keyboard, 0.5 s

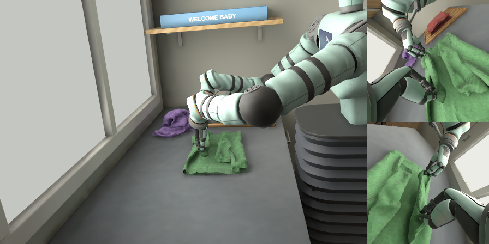R 41 451 1194, -1 100 0, -54 0 -84, 0, tips 13 28 104, 18 37 104, 3 36 105. L 23 451 1037, -1 100 0, 16 0 -99, 0, tips 12 -29 105, 19 -39 105, 4 -41 105. Base. Camera 1290, -3 32 95, 100 9 0

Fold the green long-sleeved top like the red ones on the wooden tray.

R> d10 f12 s2 q2 L> d6 f9 s2 e2
